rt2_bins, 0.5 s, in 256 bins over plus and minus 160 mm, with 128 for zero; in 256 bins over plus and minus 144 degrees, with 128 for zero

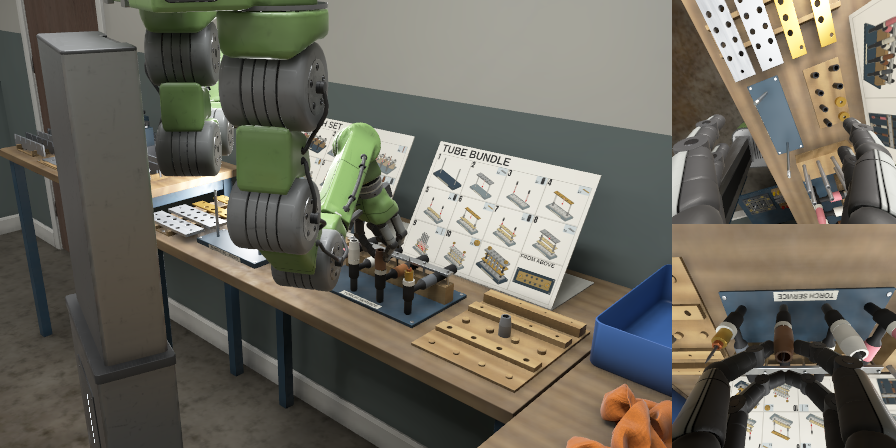R 449 108 975, 34 9 -94, -29 96 -1, 16, tips 19 -16 146, 18 16 146, -18 6 142, -18 -4 142. L 301 588 1069, 0 0 -100, 100 -9 0, 126, tips 18 74 147, 18 -74 147, -18 -74 147, -18 74 147. Base. Camera -263 -995 1529, 44 82 -35, 88 -48 0

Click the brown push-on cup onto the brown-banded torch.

0 128 128 116 128 128 128 254 128 134 122 128 120 117 128 121 119 128 135 120 128 128 128 128 128 128 0 128 128 128 128 128 128 128 128 128 128 128 128 128 128 128
